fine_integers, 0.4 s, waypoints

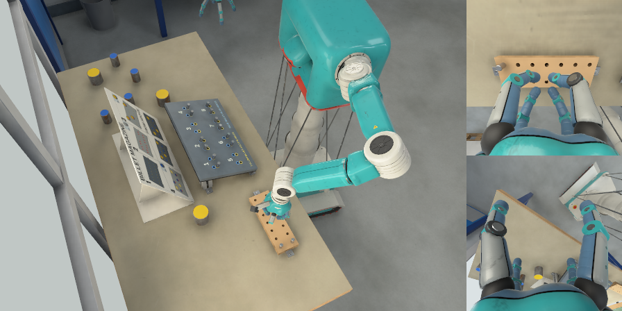R 322 -399 215, 0 0 -100, 0 100 0, 126, tips 0 -73 123, 72 0 123, 0 72 123, -72 0 123. L 353 505 87, 9 1 -100, 81 -58 6, 22, tips 0 18 123, 18 0 123, 0 -18 123, -18 0 123. Base. Camera 625 998 1303, -14 -52 -84, -97 26 0
32201,-39872,21539,2,-31402,-4,12610,0,-7256,12322,7237,0,12328,0,7238,12327,-7237,0,12328,35307,50487,8717,27585,14314,1253,2218,0,1772,12295,1775,0,12344,0,-1786,12318,-1776,0,12320,0,0,0

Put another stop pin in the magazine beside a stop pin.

32210,-39875,21531,3,-31409,0,12610,0,-7253,12323,7235,0,12329,0,7235,12329,-7235,0,12329,31112,58254,7046,27852,14392,120,2203,0,1781,12295,1786,0,12341,0,-1716,12320,-1707,0,12324,-2,4,-3
